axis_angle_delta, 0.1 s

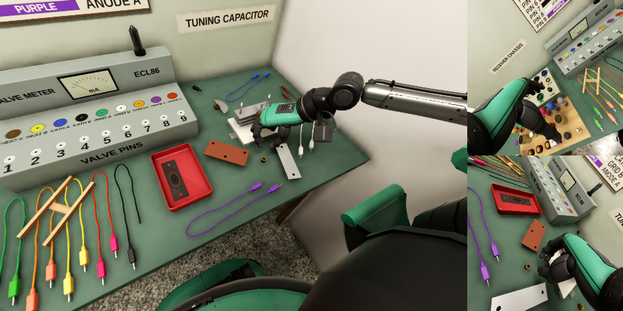R 371 -292 863, 1 -1 -100, 76 65 1, 14, tips 15 33 123, 23 62 125, 6 63 125, -10 40 65, -21 39 59. L 319 378 1071, 0 0 -100, -100 0 0, 96, tips 15 12 123, 21 -106 124, 4 -106 125, -13 -107 122, -28 -104 102. Base. Head -28 47. Camera 133 -37 1262, 49 -32 -81, -46 -89 7

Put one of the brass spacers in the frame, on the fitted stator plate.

right position: -1.4 0.5 -2.1; rotation: 0.09 0.19 0.98 3.2; gripper: 1.8; thumb: 0.0 -0.3 0.1; index: 0.0 0.1 0.1; middle: 0.0 0.0 0.1; ring: 0.0 0.0 0.1; little: 0.0 0.0 0.1
left position: 0.1 0.0 0.0
base: 0.0 0.0 0.0
